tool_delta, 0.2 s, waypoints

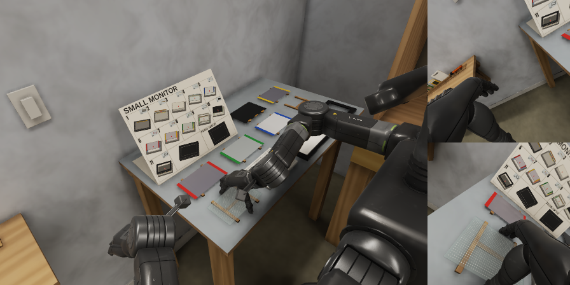R 25 691 569, -4 100 2, -72 -4 70, 96, tips 15 -15 122, 21 105 124, 4 109 124, -12 109 120, -28 107 100. L -213 603 340, 0 100 0, 82 0 -58, 96, tips 15 12 123, 21 -106 124, 4 -106 125, -13 -107 122, -28 -104 102. Base. Camera 706, -4 62 79, 100 7 0

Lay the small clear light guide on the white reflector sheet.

R500499504500500500499t500501500i500504498m500500500r500500500l500500500 L500500500500500500500t500500500i500500500m500500500r500500500 B500500500
